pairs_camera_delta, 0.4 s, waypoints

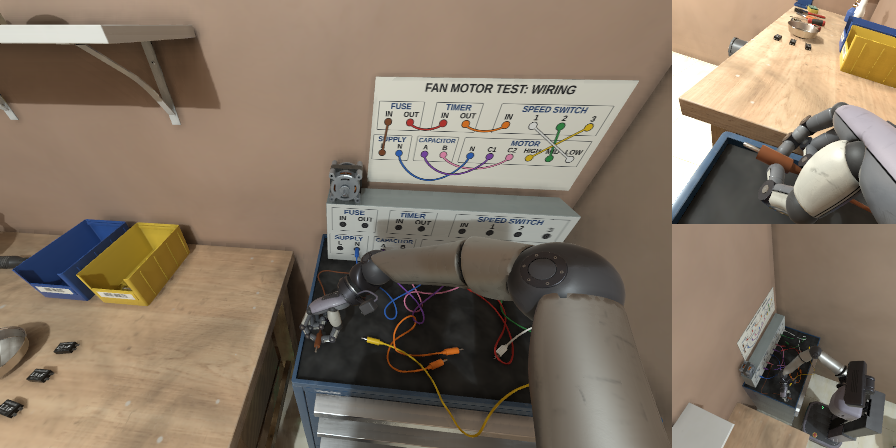R -38 247 536, -14 99 7, -97 -15 20, 2, tips 14 28 90, 16 48 92, 5 38 53, -9 36 47. Base. Head 6 38. Camera 1529, 0 -79 -62

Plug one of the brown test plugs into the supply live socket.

position x=-60 y=-73 z=-35 rotation rx=-2.1 ry=+6.9 rz=+8.5 grip=-2 thumb thumb_x=+1 thumb_y=+7 thumb_z=-3 index index_x=+1 index_y=-6 index_z=-3 middle middle_x=+0 middle_y=+0 middle_z=+0 ring ring_x=+0 ring_y=+0 ring_z=+0 | head pan=-0.1 tilt=+0.0
